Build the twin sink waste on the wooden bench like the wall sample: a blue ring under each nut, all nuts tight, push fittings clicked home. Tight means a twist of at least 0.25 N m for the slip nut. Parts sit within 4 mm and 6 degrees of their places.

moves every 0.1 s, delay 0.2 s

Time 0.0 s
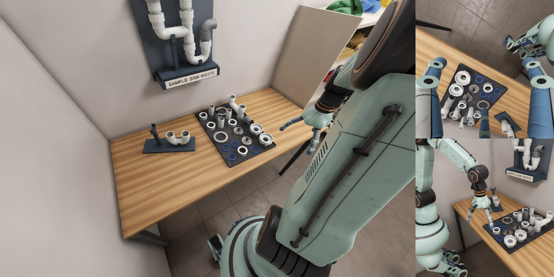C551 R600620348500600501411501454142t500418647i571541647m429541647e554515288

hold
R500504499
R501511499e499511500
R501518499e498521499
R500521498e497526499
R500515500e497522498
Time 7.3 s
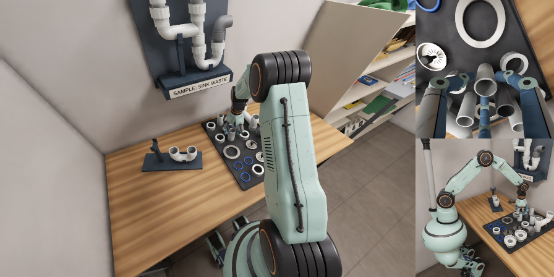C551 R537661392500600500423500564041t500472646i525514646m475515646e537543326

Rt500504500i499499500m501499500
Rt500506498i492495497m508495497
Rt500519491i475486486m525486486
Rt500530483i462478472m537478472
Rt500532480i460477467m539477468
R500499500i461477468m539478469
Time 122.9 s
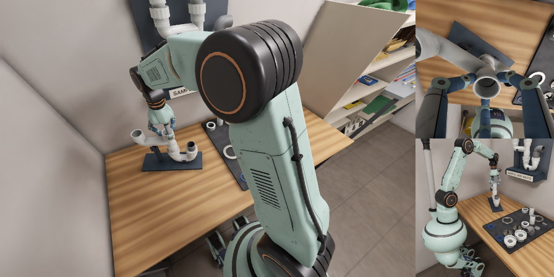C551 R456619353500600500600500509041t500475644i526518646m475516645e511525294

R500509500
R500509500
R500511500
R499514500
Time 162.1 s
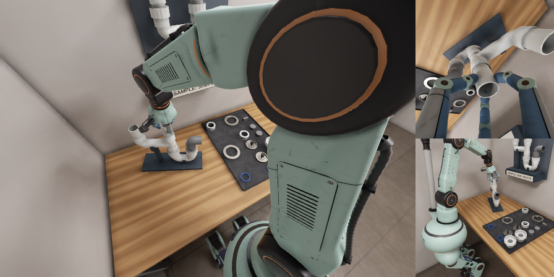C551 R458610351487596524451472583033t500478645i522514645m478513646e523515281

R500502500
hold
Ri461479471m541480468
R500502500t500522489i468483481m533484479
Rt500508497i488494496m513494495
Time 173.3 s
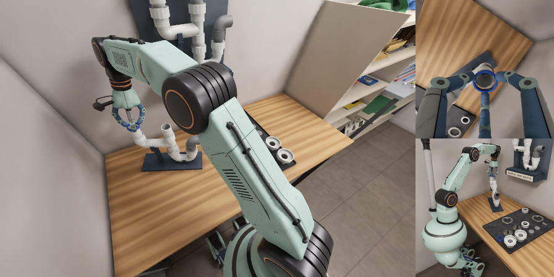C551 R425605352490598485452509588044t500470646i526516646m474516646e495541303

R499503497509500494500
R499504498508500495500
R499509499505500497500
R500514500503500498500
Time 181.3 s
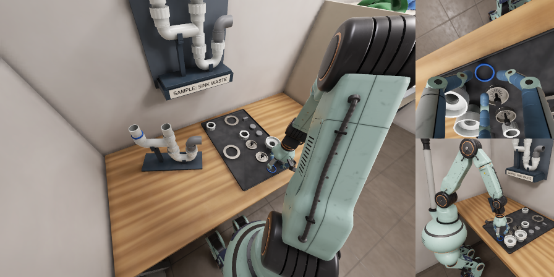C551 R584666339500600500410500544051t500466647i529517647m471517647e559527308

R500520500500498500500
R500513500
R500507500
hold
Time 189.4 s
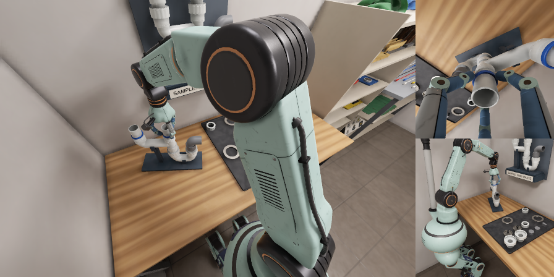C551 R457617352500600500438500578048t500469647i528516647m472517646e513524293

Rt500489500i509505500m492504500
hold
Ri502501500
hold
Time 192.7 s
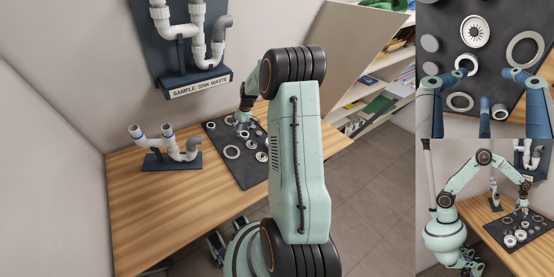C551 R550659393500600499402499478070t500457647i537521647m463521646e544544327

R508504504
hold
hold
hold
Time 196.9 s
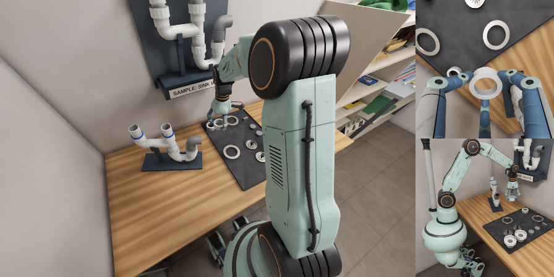C551 R511628378501600500440501420051t500469646i529518646m470518646e528525303

R462470485499481500500
R461471485499480500500i458476471m543476471
R461472485500481501500
R461472484500481501500
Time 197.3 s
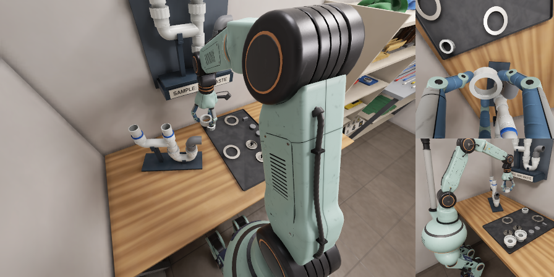C551 R494615372501600500466500406051t500469646i529518646m470518646e524522297

R461472484500481500500
R460473485499481500500
R459474484499481500500
R459475484499481501500
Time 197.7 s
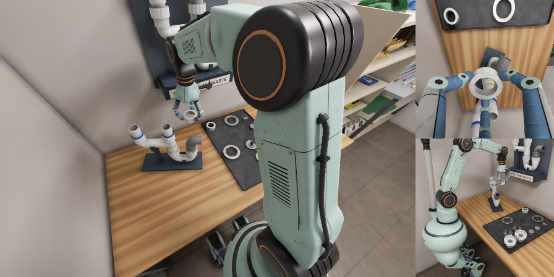C551 R477602365501600501495501400051t500469646i529518646m470518646e520521293

R459476484500481501500
R458477483500480501500
R457479483500480500500
R456481483499481500500
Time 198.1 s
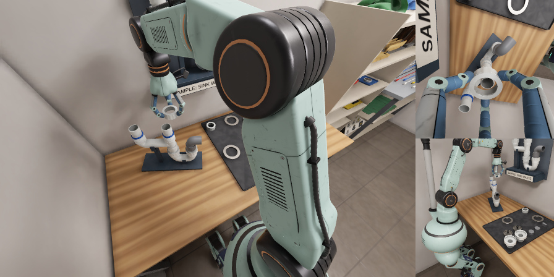C551 R459591358500600500524500403051t500469646i529518646m470518646e513523293

R455485482499481501500
R454493481500482501500
R453502481500483500500
R459516484500487500500
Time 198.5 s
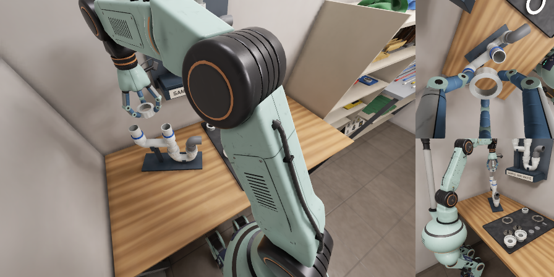C551 R439584350500600500551500414051t500469646i529518646m470518646e502529294

R470531488500491501500
R483534493500494501500
R493527497
R498517499
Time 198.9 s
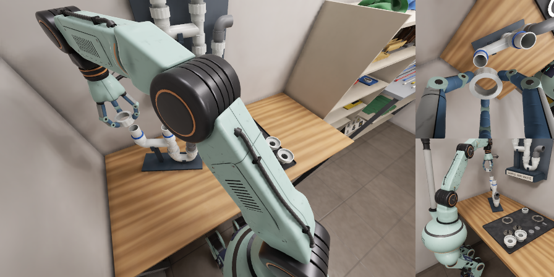C551 R424593344501600500566500425051t500469646i529518646m470518646e493536294

hold
hold
Rt500532484i457477471m543477471
hold
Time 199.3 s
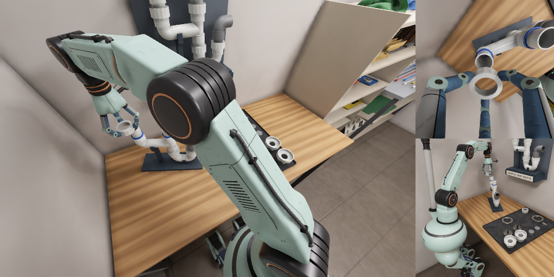C551 R422599344500600500567500425051t500469646i529518646m470518646e493536294

hold
R501500506
R503501512
R504503517
R504505517499500500500
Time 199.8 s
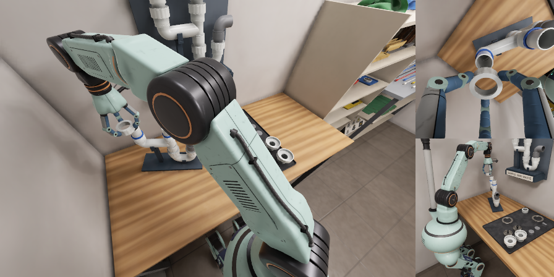C551 R423598346500600500567500425051t500469646i529518646m470519646e493537296

R502506512
R501507505
R501506501
R500506500
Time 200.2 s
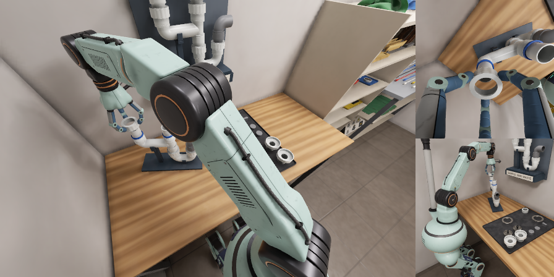C551 R424601351500600499567500425051t500469646i529518646m470519646e492540298

R500507500
R500507500
R500507500
R500509500
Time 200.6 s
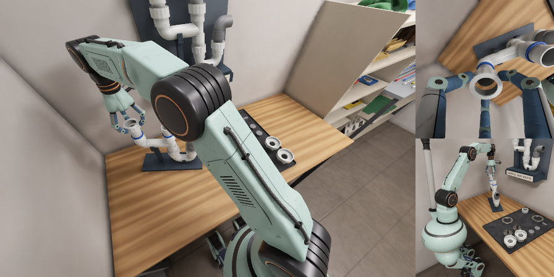C551 R424604352500600500567500425051t500469646i529518646m470519646e492540299

R500515500
R500519500
R500520500
R500520500
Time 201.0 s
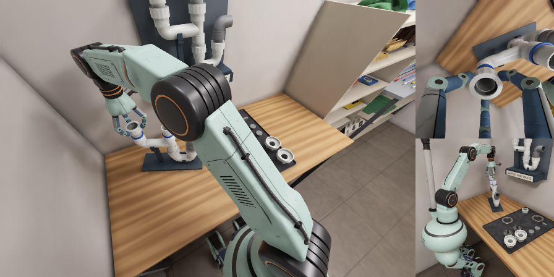C551 R424609352500600500567500425051t500469646i529518646m470519646e492540299

R500516499
R500511499
R500506500
hold
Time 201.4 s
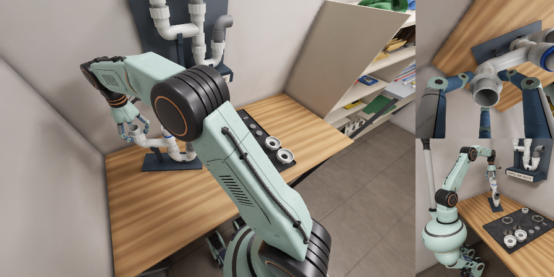C551 R424617352500600500567500425051t500469646i529518646m470518646e492541299

hold
R500503499500514500500
R501503499500531500500t500532485m543478472
R501503500500545500500
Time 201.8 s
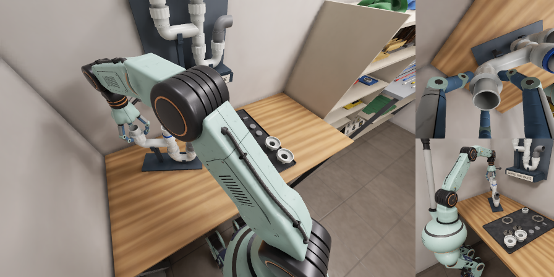C551 R424617352500600500565500424051t500469646i529518646m470518646e491541299

R501503500500554499500
R501503499500559499500
R501503499500560500500
R501503499501560500500
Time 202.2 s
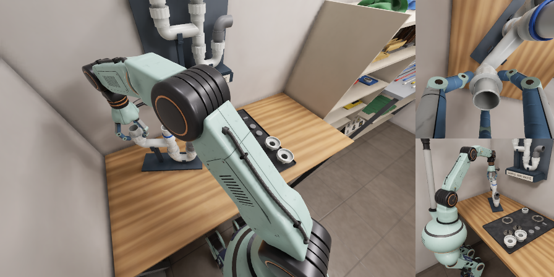C551 R425617352500600500500500400051t500469646i529518646m470519646e492541299

R500503498500561499500
R500503498500560499500
R500503498500560499500
R499503498500560499500i457479472m543477471
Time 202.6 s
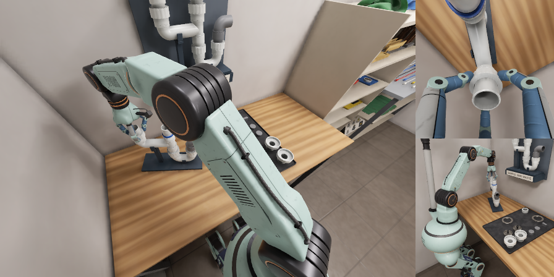C551 R425617351500600500422500437051t500469646i529517646m470519646e492540299

R499503499500560499500
R499502499500561499500
R499502499500560499500
R498502499500560499500
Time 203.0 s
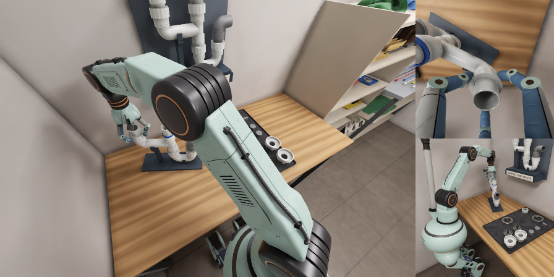C551 R425617351500600500402500522051t500469646i529518646m470519646e492540299

R498502499501561499500
R498502500501560500500i456478471m543478472
R498502500500560500500
R499502501499560499500
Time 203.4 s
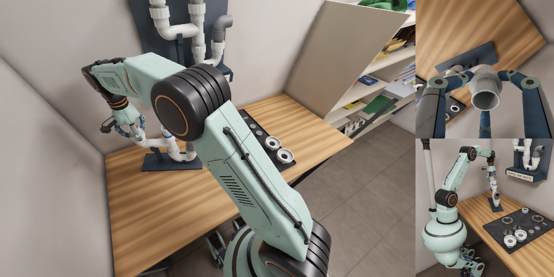C551 R424617351500600500456500590051t500469646i529518646m470519646e492540299

R499502501500560499500
R499502501500560499500
R499502501500560500500
R499502501500560500500
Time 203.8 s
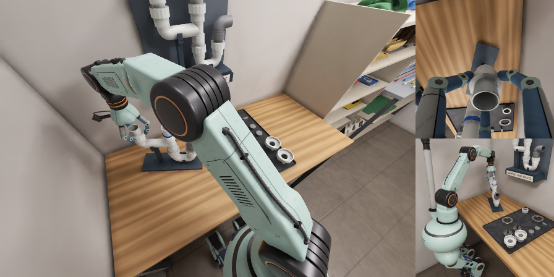C551 R424617351500600500542500591051t500469646i529518646m470519646e492540299

R500502501500560500500
R500502501500561499500
R500501501500559499500
R501501501500550500500
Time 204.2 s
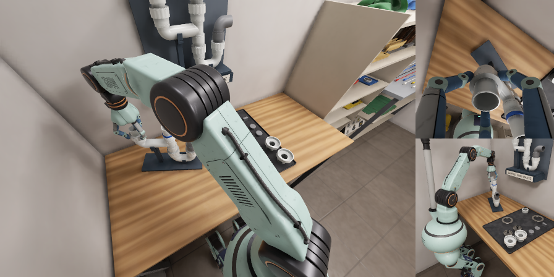C551 R424617351500600500597500524051t500469646i529518646m470519646e491541299

R501501501500538500500
R500501500500522500500
R500501500
hold
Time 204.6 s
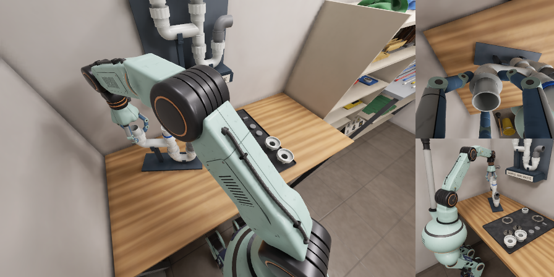C551 R424617352500600500591500459051t500469646i529518646m470519646e491541299

Rt500531485i456479471
Rt500524490i465483481m535482481
Rt500509497i487494496m513493496
Rt500499500i501500500m499500500
Rt500497500i502501500m498501500
Rt500495500i503502500m496502500
Rt500492500i505503500m494503500
Rt500493500i505503500
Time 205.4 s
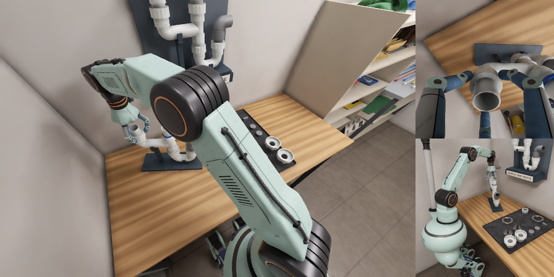C551 R424617352500600500590500456057t500466646i532519646m468520646e491541299

R500500500i503501501m498500501
R500500500500498500500t500499501
R500500500499486500500i500499500
R501500500499471500500
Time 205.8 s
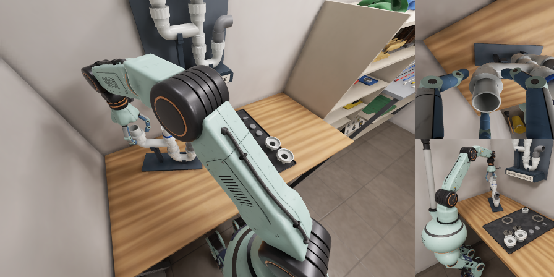C551 R424618351500600500590500457069t500459646i537521647m463522646e491541299

R501500499500456500500
R500500499500445501500
R500500499500442501500
R500500500500441500500
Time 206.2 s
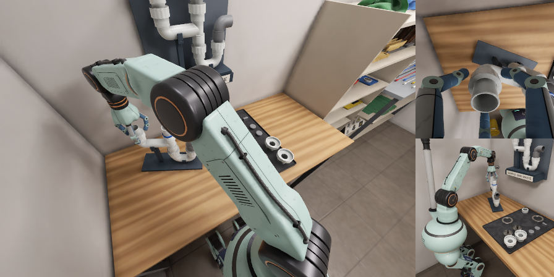C551 R424618351500600500600500507067t500459647i536520646m464521647e492541299

R500500500500441500500
R500500500499440500500
R500500499499441500500
R500500499500440500500
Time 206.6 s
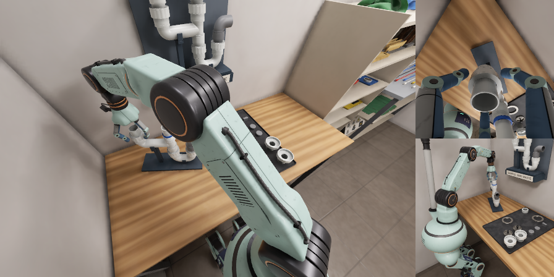C551 R424618351500600500558500582067t500459647i536520646m464521647e492541299

R500500500500441500500
R500500500499441500500
R501500500499441500500
R501500500499440501500
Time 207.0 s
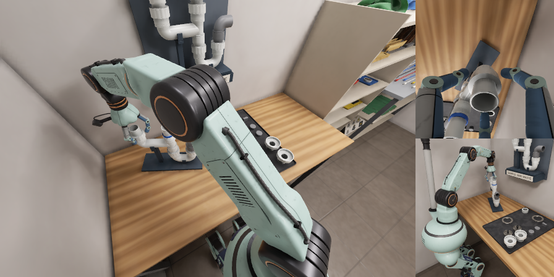C551 R424618351500600500473500596067t500459647i536520646m464521647e491541299

R500500500500440501500
R500500500500440500500
R500500500500441500500
R501500500499440500500
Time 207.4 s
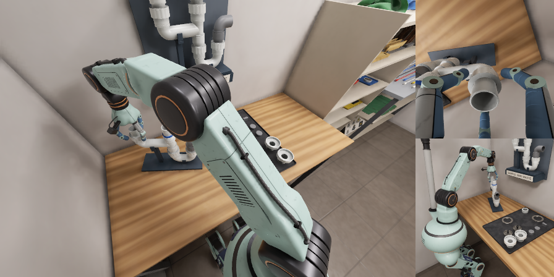C551 R424618351500600500408500539067t500459647i536520646m464521647e492540299

R501500500500440500500
R500500500500441500500
R500500500500440500500
R500500501499441500500
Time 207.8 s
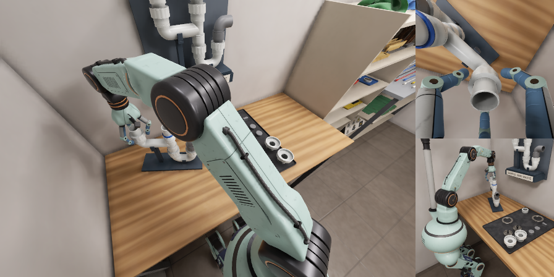C551 R425618351500600500412500452067t500459647i536520646m464521647e492540299

R500500501499441500500
R500500501500440501500
R500500500500440501500
R500500500500442500500
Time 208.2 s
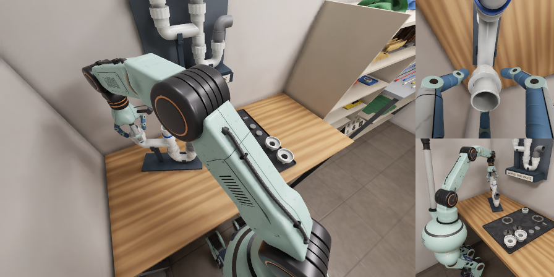C551 R425618351500600500482500402067t500459647i536520646m464521647e492540299

R499500500500450500500
R499500500500462500500
R500500500500479500500
hold
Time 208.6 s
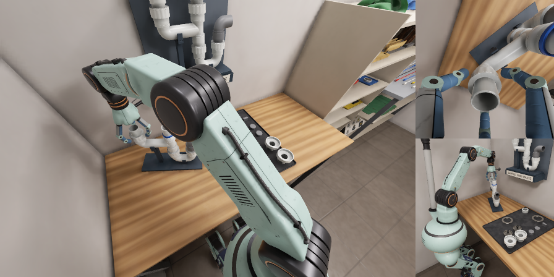C551 R424617351500600500558500419067t500459647i536520646m464521647e492541299

hold
Rt500506500i496498500m505497500
hold
Rt500506500i496498500
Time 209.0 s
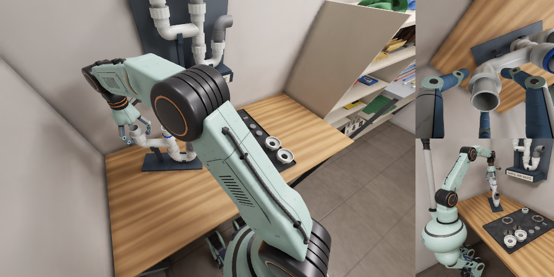C551 R424618351500600500567500426067t500459647i536520646m464521647e492541299

R500500500500502500500t500506500i496498500m505497500
R500500500500514500500t500501500i496498500m505497500
R500501500500529500500i496498500m500500499
R501501500500544500500t500509497i491495497m509494496
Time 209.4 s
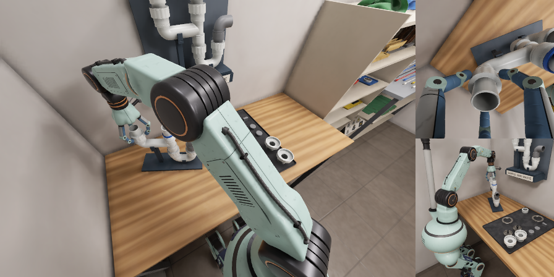C551 R424617351500600500564500423056t500465647i532518647m469518647e492541299

R501501500500554500500t500524491i474486489m526484488
R500500499500559500500t500536483i461478476m540476475
R500500499500560500500t500537481i458477473m543475472
R500500499500559499500
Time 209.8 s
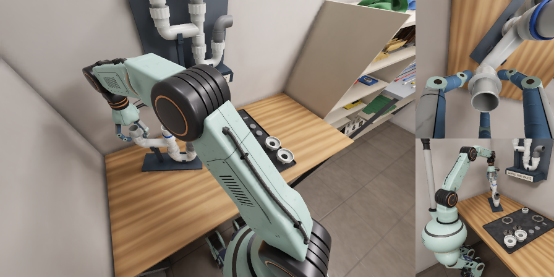C551 R425618351500600500500500400052t500467646i530517646m470518646e492540299

R500499499500560499500
R499499499500560500500
R499499499501559500500
R499499499501559499500
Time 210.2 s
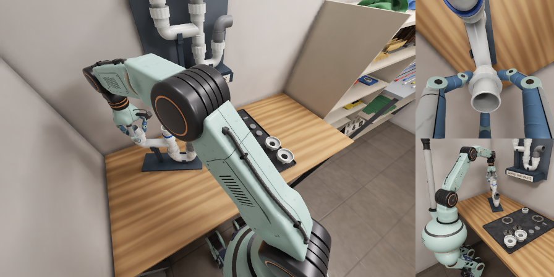C551 R425618351500600500422500438051t500468646i530516646m471518646e492540299

R499499499500559499500
R499499499500560500500
R498499499500560500500
R498499500500559500500i458478473m541474472
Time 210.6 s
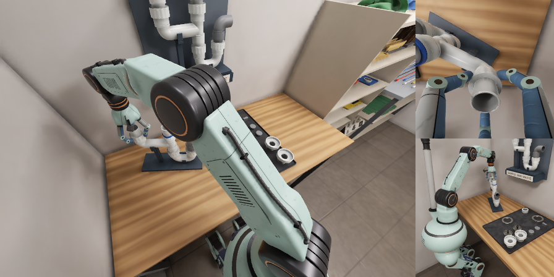C551 R425618351500600500402500522051t500468646i530516646m471518646e492540299

R498499500500560499500
R499499500500559499500
R499499500501560499500
R499499501501560500500
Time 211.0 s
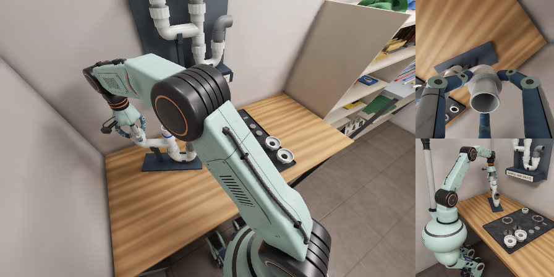C551 R424618351500600500456500590051t500468646i529517646m470517646e492541299

R499499501500560500500
R500499501500560500500
R500500501500560500500
R500500501500559500500
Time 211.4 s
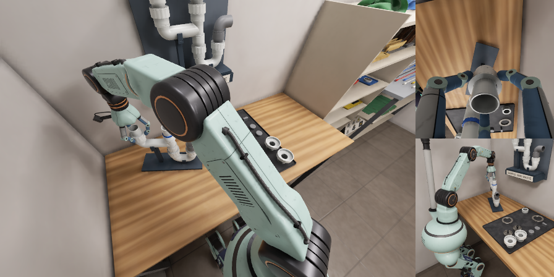C551 R424618351500600500543500590051t500468646i529517646m470517646e492541299

R500499501500560499500
R500499500500560499500
R500500500500558500500
R501499500500549500500
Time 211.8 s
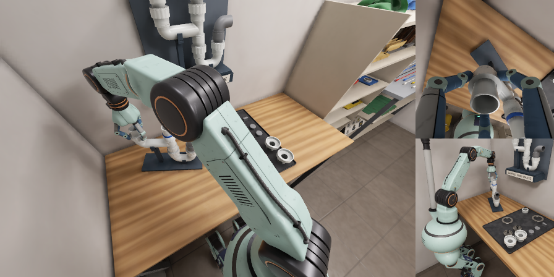C551 R424618351500600500597500523051t500468646i529517646m470517646e491541299

R501499500500538500500
R500500500500522500500
hold
hold
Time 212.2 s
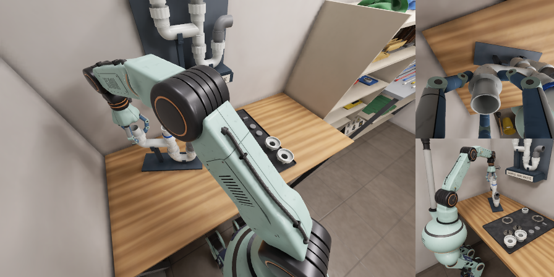C551 R424618351500600500591500459051t500468646i529517646m470517646e492541299

hold
Rt500519493i477487490m524486490
Rt500499500i499500500m501500500
Rt500498500i502501500m498501500
Rt500496500i503502500m497502500
Rt500494500i505503500m495503500
Rt500493500i505503500
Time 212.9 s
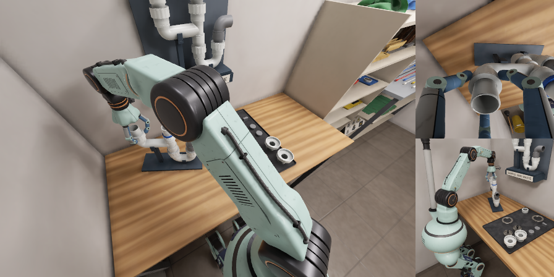C551 R424618351500600500590500456056t500465646i531518646m468518646e491541299

Rt500496500m498502500
Ri501501500
R500500500500493500500
R500500500500480500500
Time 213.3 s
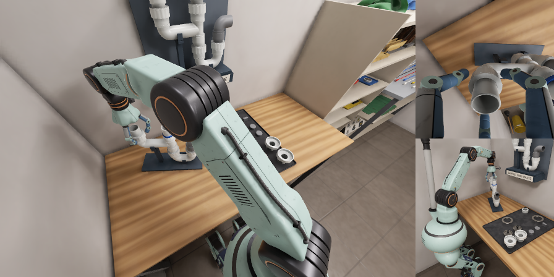C551 R424618351500600500590500456067t500459646i536521646m464521646e492541299

R500500500500465500500
R500500500500452500500
R500500499500446500500
R500500499500443500500
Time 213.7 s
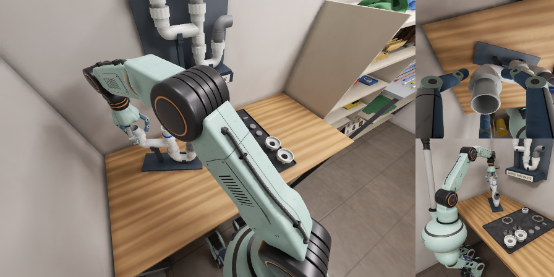C551 R424618351500600500600500493067t500459646i536521646m464521646e491541299

R500499500499443500500
R500500500499444500500
R500500500499444501500
R500500500500443501500
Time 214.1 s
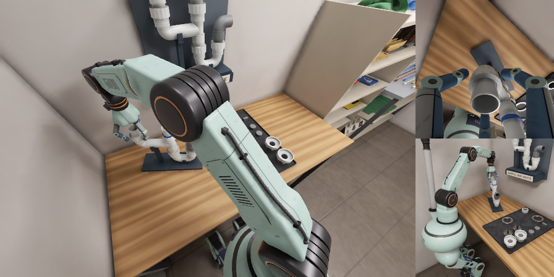C551 R424618351501600500571500571067t500459646i536521646m464521646e491541299

R500500500500448500500
R500500499500458500500
R500500500499473500500
R500500500499488500500
